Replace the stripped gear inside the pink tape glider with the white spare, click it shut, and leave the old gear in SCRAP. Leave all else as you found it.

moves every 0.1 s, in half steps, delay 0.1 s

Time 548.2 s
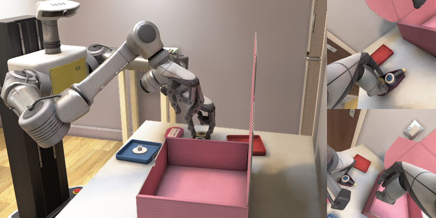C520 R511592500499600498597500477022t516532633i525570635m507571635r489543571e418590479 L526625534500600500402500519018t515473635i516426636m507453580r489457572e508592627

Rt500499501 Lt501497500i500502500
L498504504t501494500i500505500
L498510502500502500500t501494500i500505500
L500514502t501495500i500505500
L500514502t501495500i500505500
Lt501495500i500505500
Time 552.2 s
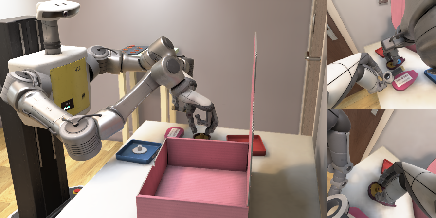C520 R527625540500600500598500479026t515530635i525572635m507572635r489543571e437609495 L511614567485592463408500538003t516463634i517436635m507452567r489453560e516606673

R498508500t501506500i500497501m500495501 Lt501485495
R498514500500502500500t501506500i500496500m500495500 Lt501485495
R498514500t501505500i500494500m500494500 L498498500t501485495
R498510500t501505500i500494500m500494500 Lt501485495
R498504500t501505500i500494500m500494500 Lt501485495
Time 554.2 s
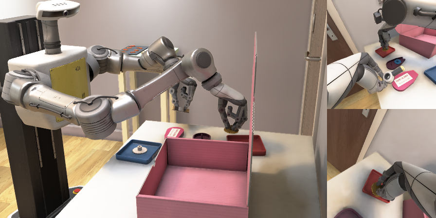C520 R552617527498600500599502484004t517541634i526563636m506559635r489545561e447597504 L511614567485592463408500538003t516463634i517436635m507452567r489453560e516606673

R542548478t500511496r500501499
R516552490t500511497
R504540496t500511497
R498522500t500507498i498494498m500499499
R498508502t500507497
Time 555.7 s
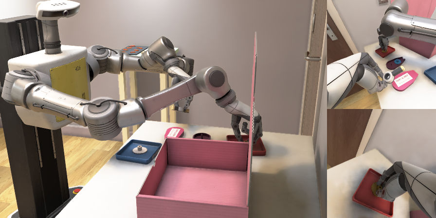C520 R560628522500600500599500486009t516538634i526565636m506561635r489546560e451600510 L512614567485592463408500538003t516463634i517436635m507452567r489453560e516606673

R498480500t499492500i500508500m500510500r500498505
R490464502t498491500i500508500m500511500r500497507
R478446500500498500500t499493500r500497507
R452446498500496500500r500499506
R422464496500494500500
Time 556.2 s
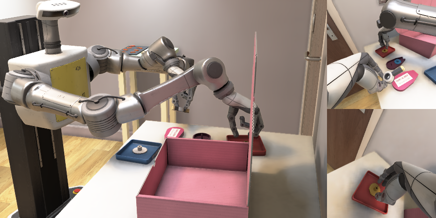C520 R558619522500600500599500487029t515528634i526573636m506574635r489543568e450597509 L512614567484592463408500538003t516463634i517436635m507452567r489453560e516606673

R400484497500492500500
R392496497500490502500r500500501e432518428
R390500497500490502500e430518434
R392500497502490502500e428516440
R392500497502490504500e430516448
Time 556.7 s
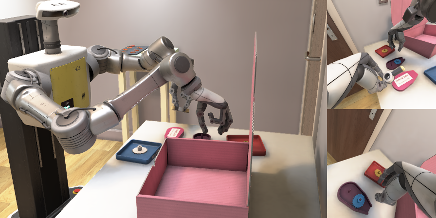C520 R532616521501600499600499495030t515528634i526574636m506574635r489543571e433601491 L511614567484592463408500538003t516463634i517436635m507452567r489453560e516606673

R392500497502490504500
R392500497502490502500
R392500497500490502500
R392500499500490504500
R392500499502490504500
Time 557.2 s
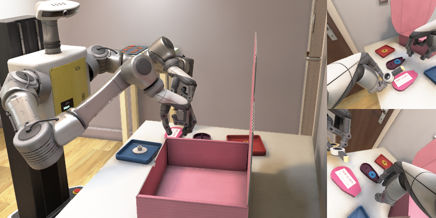C520 R504617520501600499600499503030t515527634i526574636m506574635r489543571e412605478 L511614566484592463408500538003t516463634i518436635m507452567r489453560e516606673

R394502499502490504500
R398508499500490502500
R416516498500492502500
R442528500
R468530500502498502500
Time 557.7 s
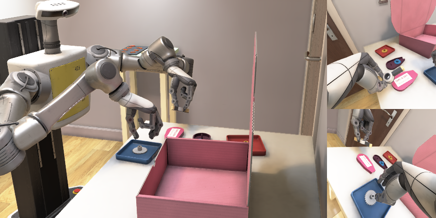C520 R479619519501600499599499511030t515527634i526574636m506574635r489543571e389605470 L511614566485592463408500538003t516463634i517436635m507452567r489453560e516606673

R488522502502498502500
R496512500
hold
hold
hold
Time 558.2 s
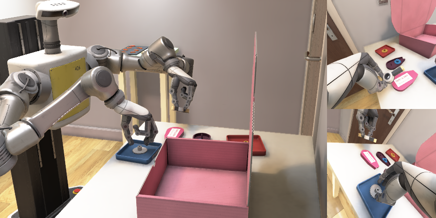C520 R476624519500600500599500512030t515527634i526574636m506574635r489543571e384607469 L511614566485592463408500538003t516463634i517436635m507452567r489453560e516606673

hold
hold
R500498504
hold
R500498504
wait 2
R498506498t500502500i500497500m500499500
R498514496t501505500i500494500m500495500
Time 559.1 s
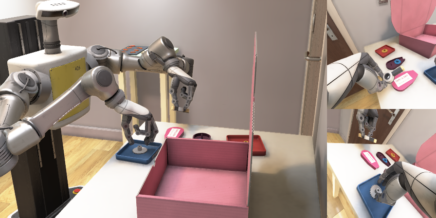C520 R477624519500600500599500512030t515527634i526574636m506574635r489543571e384607469 L511614566485592463408500538003t516463634i518436635m507452567r489453560e516606673

R498518498t501505500i500494500
R498518502t501505500i500493500m500495500
Rt501504500i500494500m500495500
R500502502t501504500i500493499m500495500
Rt501504500i500493499m500495500
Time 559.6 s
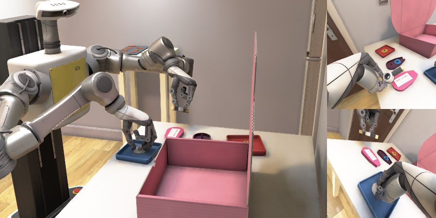C520 R477628519500600500599500512016t516534634i526565636m506568635r489543571e383610469 L511614566485592463408500538003t516463634i517436635m507452567r489453560e516606673

Rt501504500i500494500m500495500
R498498502t501504500i500495500m500495500
R498496502t500499500i499501500m500495500
R498486502m500495500
R502472502m501497500
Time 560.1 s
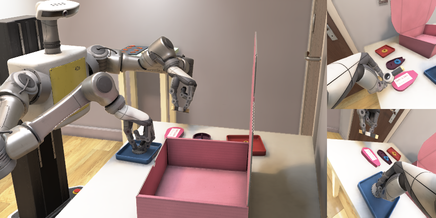C520 R477628519500600500599500512006t516537635i526559636m506560636r489543571e383610469 L511614566485592463408500538003t516463634i517436635m507452567r489453560e516606673

R514450508498502500500t501508498i499495499m500500499
R532440516500506500500t501511497i499493498m500500498r500501497
R562452528500512500500t501509498i500495499r500500497
R588474538500518500500t501508498i499495498m500497498r500500497
R600490545498520500500t501508498i499494498r500500497 L500498502
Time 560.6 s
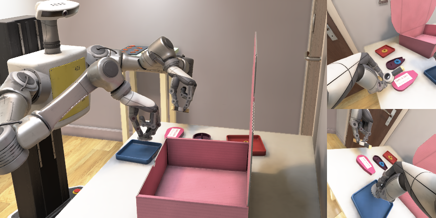C520 R484617522500600500600500507005t516538634i526559636m507559635r489544569e394604471 L511614566485592463408500538003t516463634i517436635m507452567r489453560e516606673

R602496547498520498500t501509498i498493498m500496499r500500497
R602498545498520498500t501511497r500501497
R602498545500520498500t501512496i498493497r500501497
R600502545500520498500t501512496i498492497m499496498r500501497
R594508542498518498500t501512496r500501497
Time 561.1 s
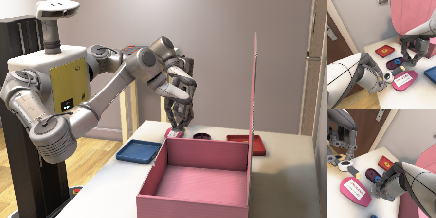C520 R511616533499600500599501489004t517538634i526559636m507559635r489544564e424603484 L511614566485592463408500538003t516463634i518436635m507452567r489453560e516606673

R572520532498514498500t501512497
R546528520500510496500
R520526508500506496500t501511497r500501499
R504520502
hold
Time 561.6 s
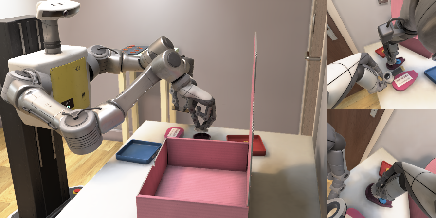C520 R527621540499600500598501478004t517539635i526559636m506559635r489546561e437604495 L512614567485592463408500538003t516463634i518436635m507452567r489453560e516606673

R498502502
hold
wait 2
Rt501512496
hold
R496498498
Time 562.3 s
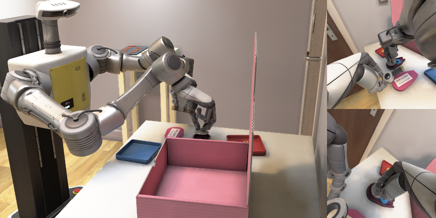C520 R528622540500600500598500478004t517539635i526559636m506559635r489546561e437605495 L511614567485592463408500538003t516463634i517436635m507452567r489453560e516606673

hold
Rt501511496i498491496
hold
hold
R498500500506500494500t501512496i498492497m500497499
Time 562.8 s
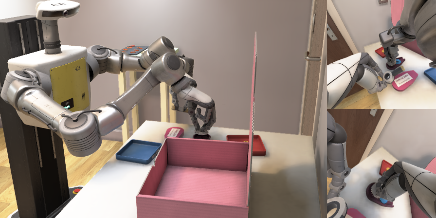C520 R527622540500600500598500478004t517538634i526558636m506558635r489546561e437605495 L511614567485592463408500538003t516463634i518436635m507452567r489453560e516606673

R498502500514500486500t501512496
R496504498516500484500t501512497 Lt504485495
R496506498t501511497i498491497
R498508500t501511497 Lt504485495
R498510502t501512497 Lt504485495
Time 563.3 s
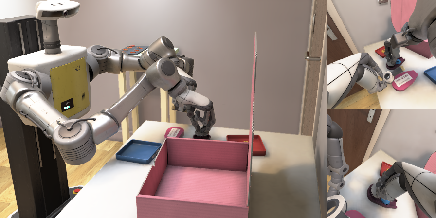C520 R527623540508599509597494478004t517539634i526558636m506559635r489546561e433611492 L511614566485592463408500538003t516463634i517436635m507452567r489453560e516606673

R498510500t501512497 Lt504485495
R498510500t501512496 Lt504485495
R498510500 Lt504485495
R498510502 Lt504485495
R498510500 Lt504485495
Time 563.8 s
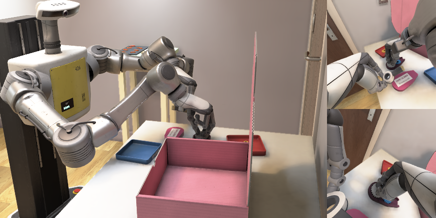C520 R527626540508599508597494478003t517539634i527558636m506559635r489546561e432613492 L511614566485592463408500538003t516463634i517436635m507452567r489453560e516606673

R498506500 Lt504485495
R498502500 Lt504485495
Lt504485495
Lt505485495
Rt501510497 Lt505485495
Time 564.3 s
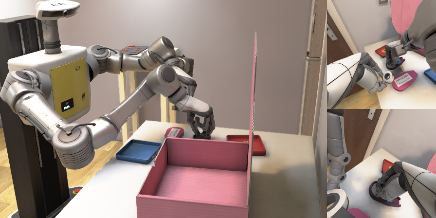C520 R527628540508599508597494478003t517539634i527558636m506559635r489546561e432614492 L511614567485592463408500538003t516463634i517436635m507452567r489453560e516606673

Rt500505499i499496499m500499500 Lt505485495
R498496500t500499500i500501500m500501500 Lt505485495
Lt505485495
Ri500501500m500501500 Lt505485495
Rt500500499i500501500m500501500 Lt505485495
Rt500498500i500502500m500502500 Lt505485495
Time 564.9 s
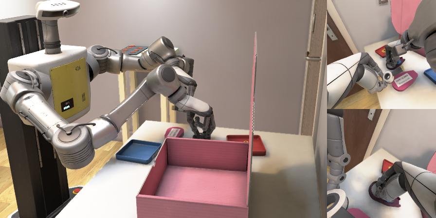C520 R527628540508599508597494478007t516537635i527560636m506560635r489546561e432614492 L511614567485592463408500538003t516463634i517436635m507452567r489453560e516606673

R498490502t499494500i500506499m500506500r500499502 Lt505485495
R498478500t499492500i499511499m500509500r500498505 Lt505485495
R496458494t499493500i499510500m500510500r500499506 L500498494502498496500t505485495
R492442482498500500500t500497500r500499506 L504500484504496492500t505485495
R484434462496500502500r500499505e494452484 L508500468508492488500t505485495
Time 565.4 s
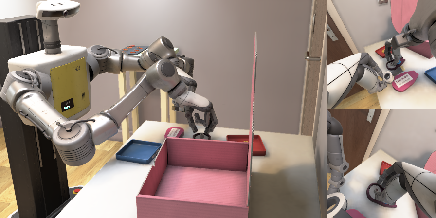C520 R527624539508599508597494478024t515529634i526570635m506569635r489544565e432611492 L512614566486592464407500538003t516463634i517436635m507452567r489453560e516606672

R476436440496500504500t500501500m501501500r500499504e478448472 L510502456510490482500t505485495
R472440426496500504500 L514504448512488478500t505485495
R470444422494500506500 L516506446514486478500t505485495
R470444422494500506500 L516504446514484478500t505485495
R470444424494500506500 L516504446514486476500t505485495
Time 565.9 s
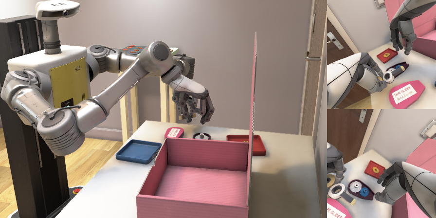C520 R521606521504600504597497478026t515529634i526572636m507572635r489543571e426599485 L517615554505596474405513528003t516463634i518436635m507452567r489453560e516601656

R470446426494500504500 L516506442512486476500t505485495e484472422
R472450430494500504500r500500501 L520508438512486476500t505485495
R476458440494500504500 L518510442512486476500t505485495
R484468458496500504500 L514516452512486478500t505485495
R490478476 L510520466510490482500t505485495
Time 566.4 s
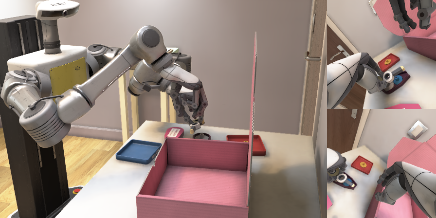C520 R514594503500600499598499478026t515530634i526572636m507572635r489543572e418590480 L523618538528595488406530519003t516463634i518436635m507452567r489453560e511594635

R494486488498500502500 L506522482506494488500t505485495
R496492494 L504520494502498494500t505485495
R498496500498500500500 L500516500t505485495
L500508502t505485495
L498502502t505485495
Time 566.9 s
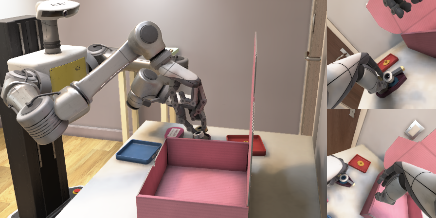C520 R513592500499600498598500478026t515530634i526572636m507572635r489543572e417588479 L524623535535593493408536517003t516463634i518436635m507452567r489453560e508595627

Lt505485495
Lt505485495
Lt505485495
Lt505485495
Lt505485495
R500498506 L500496504t505485495
Lt505485495
L500498504t505485495
Lt506485495
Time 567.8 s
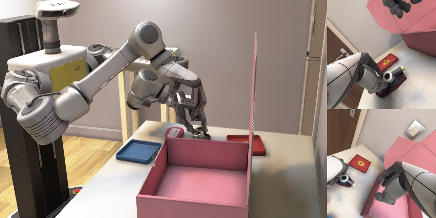C520 R513592500499600498598500478026t515530634i526572636m507572635r489543572e417588479 L524623535535593493408536517003t516463634i518436635m507452567r489453560e508595628

Lt506485495
Lt506485495
L498502502t506485495
L498504502498500500500t506485495
L498504502t506485495
L500502502t506485495
L502502502t506485495
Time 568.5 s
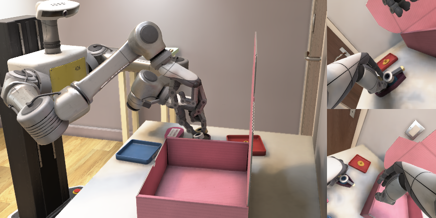C520 R513592500499600498598500478026t515530634i526572636m507572635r489543572e417588479 L524624535535593493408536516003t516463634i518436635m507452567r489453560e508596628

L504502502500500502500t506485495
L506500502504500514500t506485495
L508498500506500526500t506485495e500488500
L508498500506500532500t506485495e500488500
L508498500506500532500t506485495
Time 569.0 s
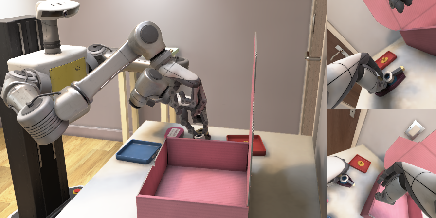C520 R513592500499600498598500478026t515530634i526572636m507572635r489543572e417588479 L525626534526596495405526517003t516463634i518436635m507452567r489453560e508596628

L506500500506500530500t506485495
L506502500506500526500t506485495
L502504502t506485495
L500504504500500504500t506485495
Lt506485495
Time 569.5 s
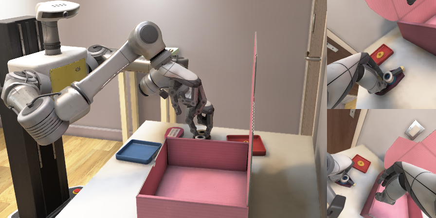C520 R513592500499600498598500478026t515530634i526572636m507572635r489543572e418588479 L526627534502600500402502518003t516463634i518436635m507452567r489453560e508594626

Lt506485495
Lt506485495
Lt506485495
Lt504490497i501510496
Lt501498499i500502499
L500496502t500501500i500499500
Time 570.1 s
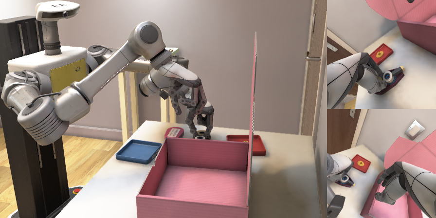C520 R513592500499600498598500478026t515530634i526572636m507572635r489543572e418588479 L526627534502600500402502518004t516463634i517435635m507452567r489453560e508595627

hold
hold
Lt500501500i500499500
Lt500504500i500496500
Lt499507500i500493500m500501505r500502504
Lt499507500i499493500r500501506
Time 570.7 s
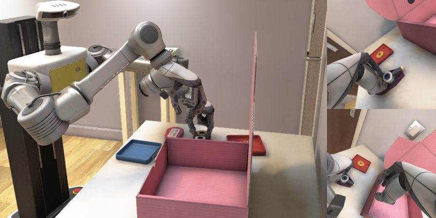C520 R513592500499600498598500478026t515530634i526572636m507572635r489543572e418588479 L526627534502600500402502518009t516467634i517431635m507452568r489453561e508595627

Lt499503500i499497500m500500507r500501506
Lm500500507r500501506
L498494502t500502500i500498500m500500503
L498484502t499506500i500494500m500500502r500501503
L498472504498500500500t499509500i500491500m499500502r500501502
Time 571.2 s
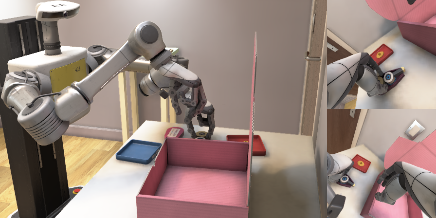C520 R513592500499600498598500478026t515530634i526572636m507572635r489543572e418588479 L526626534502600500402502518017t515473634i517425635m507453577r489456570e508595627

L494466508494500502500t498511500i499490500
L490468512488502504500t498511500i500490500m500500503
L488476516480502506500t498511500i500489500
L484488520472502508500t498509500i500491500
L480494524470502508500
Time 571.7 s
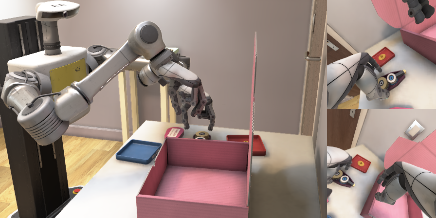C520 R513592500499600498598500478026t515530634i526572636m507572635r489543572e418588479 L524619536499599489402501518042t512489634i516409635m507453580r489457571e510594631

L474496528472502508500
R498496502 L470498530472502508500e512542554
L468500532472502510500e510544558
L470502532472502510500e506548556
L472504528472502508500e502552552
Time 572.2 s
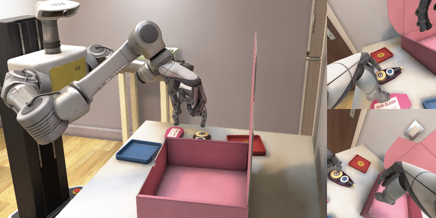C520 R513592500500600498598500478026t515530634i526572636m507572635r489543572e417587479 L517619542491592463402499520048t511493634i516406635m507453580r489457571e514605645

L474502526470502508500
L474502526470502510500
L476504528472502510500
L476508526472502508500
L478510522472502508500
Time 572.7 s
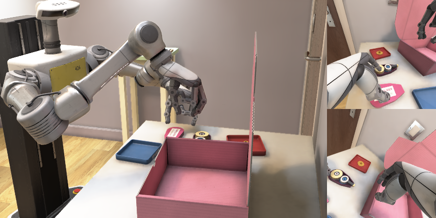C520 R513592500499600498598500478026t515530634i526572636m507572635r489543572e417588479 L510619548484579440403497522048t511493634i516406635m507453580r489457571e513619659

L480514518476502508500
L484520514482502506500
L488524512490502502500
L492520506
L496514502
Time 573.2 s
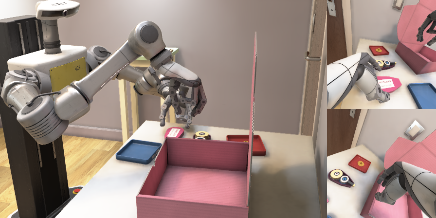C520 R513592500499600498598500478026t515530634i526572636m507572635r489543572e417588479 L506624551480567429403496524048t511493634i516406635m507453580r489457571e508633668

hold
hold
hold
R504508512t500503500i500496500m500498500 L500508502t500499500i500503500
R510518520502500500500t501506500i500494500m500494500 L500516500498498500500t500497500i500505500e496510506
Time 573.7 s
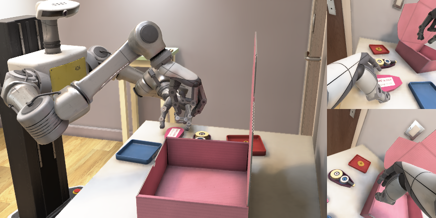C520 R513592500499600498598500478026t515530634i526572636m507572635r489543572e417588479 L505625551480567429403497524048t511493634i516406635m507453580r489457571e507635669

R514524526t501506500i500493500m500491500 L500520500i500505500
R514524526t501505500i500493500m500495500 L500518502500500500500t500497500i500505500
R514524528502500498500t501504500m500495500 L498512502t500497500i500505500
R514524528t501504500 Li500505500
R514524528502502500500t500506498i499495498m499496498r500500499 Lt500498500i500505500
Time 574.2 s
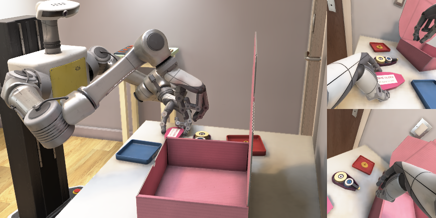C520 R517599506500600500598500478009t516538634i526562636m507563635r489543572e421591481 L506630551480567428403496524040t512489634i516414635m507453580r489457571e506637670

R514524528502500500500t500501500i500499500m500499500 Lt500498500i500505500
R514524526502500498500 Lt500502500i500501500
R514526526t500499501 Lt500492500i501509499m500500499r500500499
R514526528502500500500r500500501 Lt501480498i502520496m500500496r500500497
R514524528 L498496502t502470495i503527493
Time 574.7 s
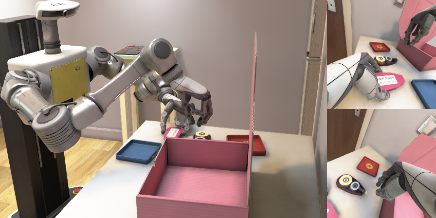C520 R521606513500600501597500478005t517540634i526561636m507562635r489543571e424596483 L506630551480567428403496524037t512489634i516418635m507453580r489457571e506637670

R512522526502500500500 L498482502t502471495m500500497r500500497
R512520524502502498500 L502464500t502470495i503528493m500500497r500500497
R508516518 L514448492t502470495m500500497r500500497
R504510512 L530444484500498500500t502470495m500500497r500500497
R502504506 L552458472500496500500t502470494m500500497r500499497
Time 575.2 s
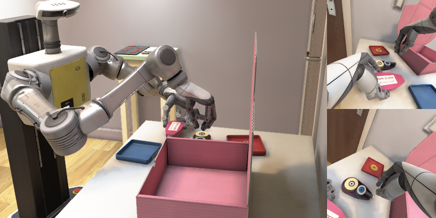C520 R524612519501600503597500477005t517540634i526561636m507562635r489543572e428600486 L508622550480567428403496524035t512487634i515419635m507453574r489457566e508633668

L572480462500496500500t502470494m500500497r500499497e510472474
L578496458498496500500t502470494m500500497r500499497e506480476
L572504462498496498500t502471494m500500497r500499498e502490476
L552514474500496498500t501471494m500499497e498502482
L530520486t501471494r500498499e496508490
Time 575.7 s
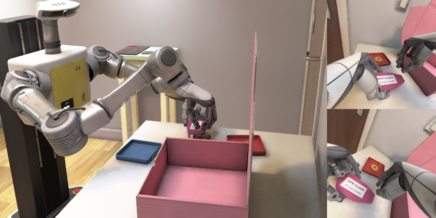C520 R525612519501600503597500477005t517540634i526561636m507562635r489543572e428600487 L526620540482567428402496521035t512487634i515419635m507452569r489455561e511626662

L512518496t501471495e496512498
L504512500t501471495e496510500
L500506502t501471495
L500502502498498500500t501471495
Lt501471495
